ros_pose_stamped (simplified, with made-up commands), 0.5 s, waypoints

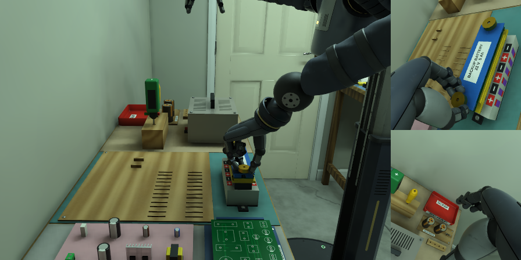R 484 -156 437, 0 0 -100, 100 0 0, 96, tips 15 -12 123, 21 106 124, 4 106 125, -13 107 122, -28 104 102. L 370 369 98, 0 -1 -100, -78 62 0, 18, tips 17 -29 124, 24 -61 125, 6 -64 125, -10 -41 57, -21 -41 51. Base. Camera 443 1026 430, 6 -93 -35, -100 -6 1
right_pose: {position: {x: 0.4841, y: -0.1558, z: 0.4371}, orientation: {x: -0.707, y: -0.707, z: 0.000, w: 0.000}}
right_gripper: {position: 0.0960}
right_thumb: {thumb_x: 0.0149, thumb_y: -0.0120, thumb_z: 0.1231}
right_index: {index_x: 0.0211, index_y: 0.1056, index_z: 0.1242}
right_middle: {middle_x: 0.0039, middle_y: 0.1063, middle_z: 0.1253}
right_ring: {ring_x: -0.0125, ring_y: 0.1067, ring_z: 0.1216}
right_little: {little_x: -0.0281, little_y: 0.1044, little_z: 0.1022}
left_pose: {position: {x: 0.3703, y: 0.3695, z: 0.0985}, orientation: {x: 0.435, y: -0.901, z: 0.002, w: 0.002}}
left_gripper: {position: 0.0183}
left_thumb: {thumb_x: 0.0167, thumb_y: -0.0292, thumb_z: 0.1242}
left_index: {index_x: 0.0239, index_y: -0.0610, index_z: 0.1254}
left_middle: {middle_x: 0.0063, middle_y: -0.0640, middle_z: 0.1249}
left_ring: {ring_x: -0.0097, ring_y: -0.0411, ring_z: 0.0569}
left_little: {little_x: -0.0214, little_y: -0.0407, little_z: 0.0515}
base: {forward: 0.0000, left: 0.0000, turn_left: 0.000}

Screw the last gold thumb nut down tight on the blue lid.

right_pose: {position: {x: 0.4845, y: -0.1554, z: 0.4370}, orientation: {x: -0.707, y: -0.707, z: 0.000, w: 0.000}}
left_pose: {position: {x: 0.3712, y: 0.3692, z: 0.0992}, orientation: {x: 0.167, y: -0.986, z: 0.000, w: 0.002}}
left_gripper: {position: 0.0029}
left_thumb: {thumb_x: 0.0147, thumb_y: -0.0425, thumb_z: 0.1201}
left_index: {index_x: 0.0229, index_y: -0.0540, index_z: 0.1234}
left_middle: {middle_x: 0.0063, middle_y: -0.0590, middle_z: 0.1239}
left_ring: {ring_x: -0.0101, ring_y: -0.0434, ring_z: 0.0557}
left_little: {little_x: -0.0210, little_y: -0.0407, little_z: 0.0513}
